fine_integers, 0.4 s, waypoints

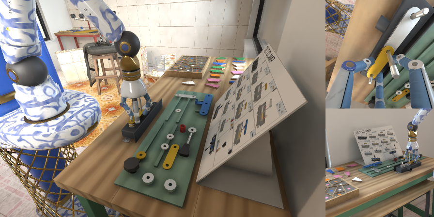R 407 91 902, -3 0 -100, 100 2 -3, 41, tips 0 -21 146, 28 17 146, -27 16 145. Base. Camera 704 -356 1246, -34 79 -52, 93 36 -6
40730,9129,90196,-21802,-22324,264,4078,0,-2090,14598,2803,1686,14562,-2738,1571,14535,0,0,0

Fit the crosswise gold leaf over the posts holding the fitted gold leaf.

40722,9168,90214,-21805,-22334,260,4226,0,-2247,14605,2931,1721,14574,-2845,1611,14562,8,-12,-3
